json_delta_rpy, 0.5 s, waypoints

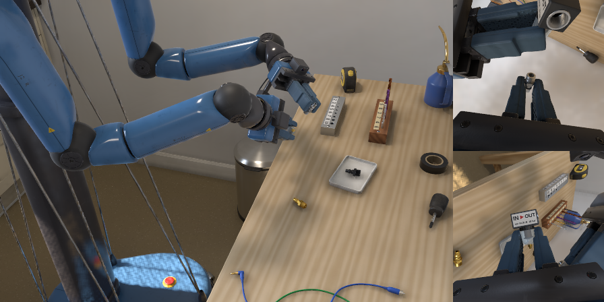R 504 116 136, 33 67 -66, 0 70 71, 20. L 547 134 200, 63 -75 -20, 61 64 -46, 15. Camera 735 -799 769, -32 74 -59, 94 35 -6

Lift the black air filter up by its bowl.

{"right": {"position": {"x": 2.2, "y": -31.8, "z": -0.9}, "rotation": {"roll": 23.0, "pitch": 25.2, "yaw": -20.3}, "grip": 0.00}, "left": {"position": {"x": -10.4, "y": -30.7, "z": -10.8}, "rotation": {"roll": -0.2, "pitch": -0.5, "yaw": 0.0}, "grip": 0.00}}
